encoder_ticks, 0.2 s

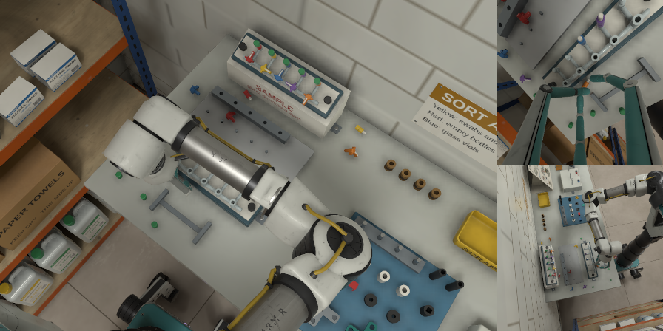R joints 68 17 -84 108 -125 92 75, 421 88 48, 25 5 -97, -94 -21 -26, 38, tips 0 16 187, 26 15 199, -25 15 199. Torso joints 490. Base. Camera 191 -249 1006, 32 20 -92, 54 -84 0
2824,2239,1093,3275,627,3098,2903,38,0,16,187,26,15,199,-25,15,199,490,0,0,2048

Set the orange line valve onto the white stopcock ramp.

2814,2237,1084,3263,614,3085,2898,40,0,21,185,26,14,199,-26,15,199,490,0,0,2048
